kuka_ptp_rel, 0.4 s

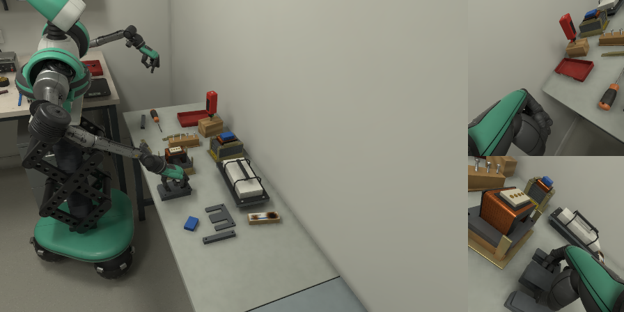R joints 66 92 -96 104 78 -18 6, 421 -442 28, 3 1 -100, 98 20 3, 43, tips 15 18 125, 24 76 126, 6 76 126, -10 40 66, -21 39 60. L joints -9 59 21 130 63 -76 8, 409 323 195, 0 1 -100, -95 30 0, 0, tips 21 -44 81, 18 -47 124, 6 -44 75, -10 -40 66, -22 -39 59. Torso joints 294. Base. Camera 286 -1535 1005, 26 76 -59, 96 -27 8

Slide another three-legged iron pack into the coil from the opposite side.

R: PTP_REL {A1 -0.05, A2 -0.06, A3 -0.02, A4 0.18, A5 -1.66, A6 -0.36, A7 1.99}
R: GRIP(39.6)
R: SET_index({index_x 0.1, index_y -4.8, index_z -0.2})
R: SET_middle({middle_x 0.0, middle_y -4.9, middle_z -0.2})
L: PTP_REL {A1 0.07, A2 0.05, A3 -0.08, A4 -0.01, A5 -0.01, A6 0.00, A7 0.05}
